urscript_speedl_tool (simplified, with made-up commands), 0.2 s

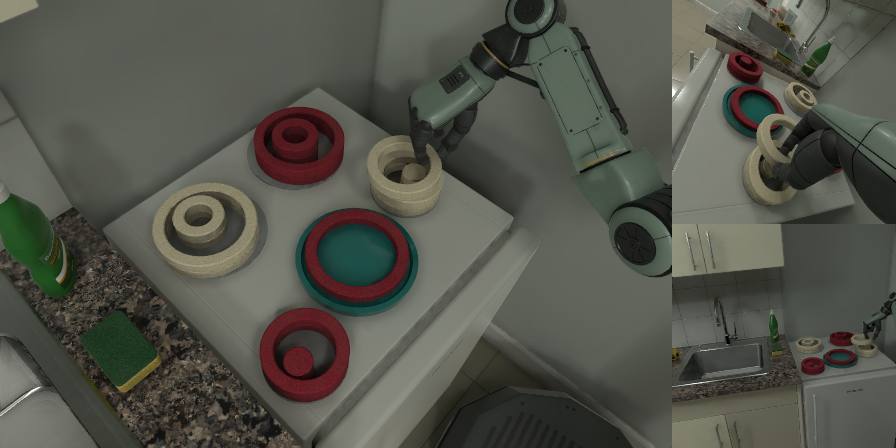R 188 644 612, 1 100 0, -95 1 -32, 3, tips 20 41 148, 21 73 150, 8 53 77, -14 50 69. Base. Camera 1614, 3 81 58, 100 -3 0

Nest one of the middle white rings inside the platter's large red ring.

speedl(in_tool([0.152, 0.152, 0.007, 0.07, -0.01, 0.45]), a=5)
rq_move(255)
set_thumb([0.000, 0.000, 0.000])
set_index([0.000, 0.000, 0.000])
set_middle([0.000, 0.005, -0.006])
set_ring([0.000, 0.004, -0.007])
set_base([0.000, 0.000, 0.00])
